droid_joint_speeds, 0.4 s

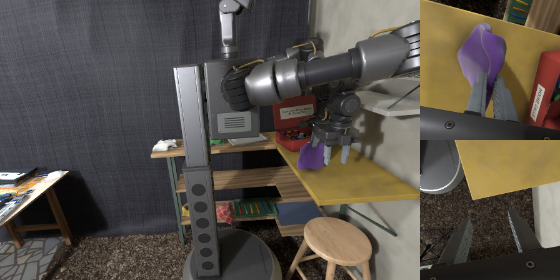R joints 104 27 -112 131 -70 0 99, 401 -187 162, 0 0 -100, 100 3 0, 50. L joints 105 -12 -119 101 -74 15 19, 423 45 135, -1 32 -95, -2 95 32, 10. Torso joints 745. Base. Camera -5 -902 548, -5 93 -36, 100 2 -8

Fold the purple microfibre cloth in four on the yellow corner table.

[0.00, 0.00, 0.00, 0.00, 0.00, 0.00, 0.00, 0.55, 0.22, 0.17, -0.06, 0.27, 0.19, 0.08, 0.20, 0.95, 0.000, 0.000, 0.000, 0.000]
